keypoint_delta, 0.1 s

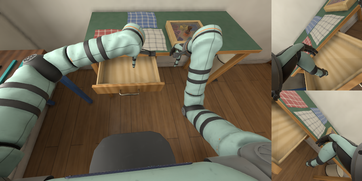R 207 367 370, -1 100 2, -6 -2 100, 64, tips 12 1 105, 18 78 105, 3 77 105. L -5 368 364, -1 100 -1, 6 -1 -100, 64, tips 13 -1 104, 18 -78 106, 4 -78 105. Base. Head -5 50. Camera 1255, 2 89 45, 100 -2 0

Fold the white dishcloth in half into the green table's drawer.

R508498507501499492501501501t500500500i500500500m500500500 L510500502501500507502499498t500500500i500500500m500500500 B500500500
